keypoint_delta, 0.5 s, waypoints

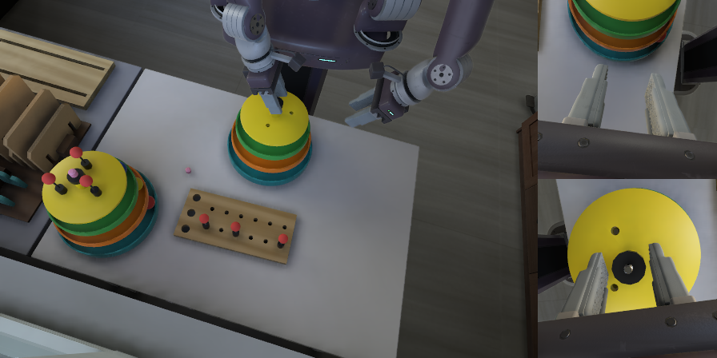R 73 660 525, 38 92 -8, -24 1 -97, 44. L 251 642 486, -51 84 16, 30 0 95, 40. Base. Camera 887, 7 90 43, 100 -8 0

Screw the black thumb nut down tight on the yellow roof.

R513495496472510508472510508 L499500501501501499501501499 B500500500
